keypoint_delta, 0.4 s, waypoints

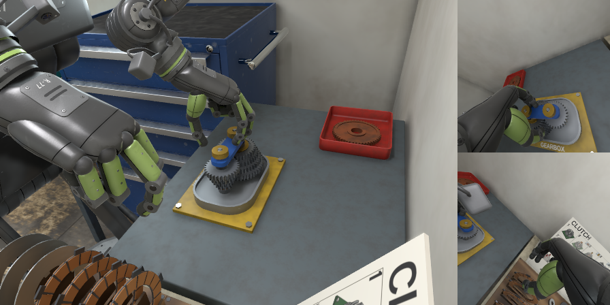R -131 219 249, 1 100 1, 97 0 -24, 44, tips 15 17 125, 24 76 126, 6 76 125, -10 40 66, -22 39 60. L -39 299 475, 0 100 0, -100 0 -8, 46, tips 15 -17 124, 23 -73 125, 8 -84 127, -10 -40 66, -22 -39 60. Base. Camera 410, -5 57 82, 100 8 0

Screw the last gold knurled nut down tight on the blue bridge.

R498499500496501501505500499t500500500i500501500m500501500r500500500l500500500 L476500521506499501493500500t500500500i500498500m499515497r500500500l501500500 B500500500
